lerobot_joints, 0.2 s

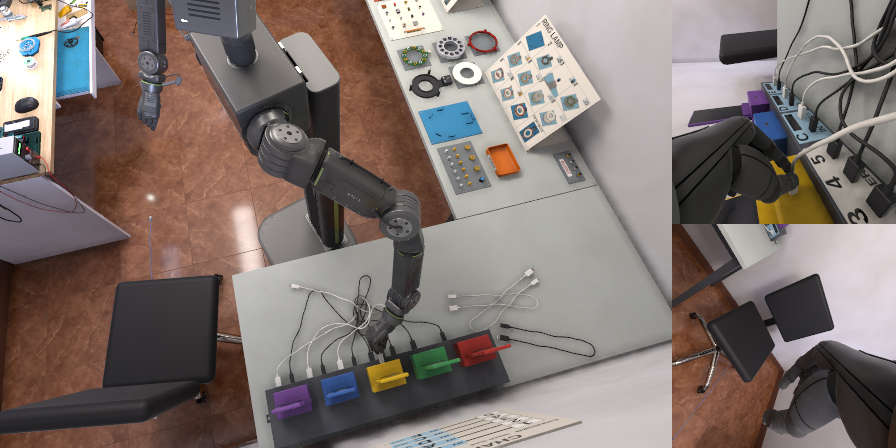R joints 1 101 -54 128 144 7 -114, 335 -344 1038, 39 -17 -90, 42 91 1, 15, tips 13 20 105, 13 59 105, 6 37 62, -8 34 55, -18 33 50. L joints -64 46 8 64 -131 -39 144, 52 655 892, 21 71 -67, -96 28 0, 0, tips 13 -33 104, 14 -46 105, 6 -38 53, -9 -36 47, -18 -35 43. Torso joints 930. Base. Camera 199 668 2103, -18 -33 -93, -86 50 -1
{"right_j1.pos": 1.4, "right_j2.pos": 101.3, "right_j3.pos": -54.2, "right_j4.pos": 128.3, "right_j5.pos": 144.3, "right_j6.pos": 6.9, "right_j7.pos": -114.4, "right_grip.pos": 19, "right_thumb_x.pos": 12.9, "right_thumb_y.pos": 19.7, "right_thumb_z.pos": 104.7, "right_index_x.pos": 12.8, "right_index_y.pos": 58.9, "right_index_z.pos": 105.0, "right_middle_x.pos": 5.6, "right_middle_y.pos": 36.6, "right_middle_z.pos": 62.0, "right_ring_x.pos": -8.0, "right_ring_y.pos": 33.6, "right_ring_z.pos": 55.1, "right_little_x.pos": -18.0, "right_little_y.pos": 33.2, "right_little_z.pos": 49.6, "left_j1.pos": -64.5, "left_j2.pos": 46.2, "left_j3.pos": 8.0, "left_j4.pos": 63.8, "left_j5.pos": -130.6, "left_j6.pos": -38.5, "left_j7.pos": 144.3, "left_grip.pos": 0, "left_thumb_x.pos": 12.9, "left_thumb_y.pos": -33.0, "left_thumb_z.pos": 103.6, "left_index_x.pos": 13.6, "left_index_y.pos": -46.1, "left_index_z.pos": 104.8, "left_middle_x.pos": 5.8, "left_middle_y.pos": -37.9, "left_middle_z.pos": 53.0, "left_ring_x.pos": -8.6, "left_ring_y.pos": -35.9, "left_ring_z.pos": 46.8, "left_little_x.pos": -18.1, "left_little_y.pos": -35.1, "left_little_z.pos": 42.7, "t1.pos": 930.5, "forward.pos": 0.0, "left.pos": 0.0, "turn_left.pos": 0.0}

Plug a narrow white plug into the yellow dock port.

{"right_j1.pos": -0.8, "right_j2.pos": 101.5, "right_j3.pos": -52.1, "right_j4.pos": 128.8, "right_j5.pos": 145.7, "right_j6.pos": 7.6, "right_j7.pos": -115.5, "right_grip.pos": 19, "right_thumb_x.pos": 13.0, "right_thumb_y.pos": 19.7, "right_thumb_z.pos": 104.7, "right_index_x.pos": 12.8, "right_index_y.pos": 58.6, "right_index_z.pos": 105.0, "right_middle_x.pos": 5.5, "right_middle_y.pos": 36.5, "right_middle_z.pos": 61.4, "right_ring_x.pos": -8.0, "right_ring_y.pos": 33.6, "right_ring_z.pos": 54.7, "right_little_x.pos": -17.6, "right_little_y.pos": 33.3, "right_little_z.pos": 48.9, "left_j1.pos": -62.3, "left_j2.pos": 47.2, "left_j3.pos": 6.6, "left_j4.pos": 60.6, "left_j5.pos": -131.0, "left_j6.pos": -39.3, "left_j7.pos": 146.0, "left_grip.pos": 0, "left_thumb_x.pos": 13.8, "left_thumb_y.pos": -43.5, "left_thumb_z.pos": 100.2, "left_index_x.pos": 15.6, "left_index_y.pos": -34.5, "left_index_z.pos": 100.4, "left_middle_x.pos": 5.8, "left_middle_y.pos": -37.9, "left_middle_z.pos": 52.9, "left_ring_x.pos": -8.7, "left_ring_y.pos": -36.1, "left_ring_z.pos": 46.5, "left_little_x.pos": -17.8, "left_little_y.pos": -35.1, "left_little_z.pos": 42.7, "t1.pos": 930.5, "forward.pos": 0.0, "left.pos": 0.1, "turn_left.pos": 0.0}
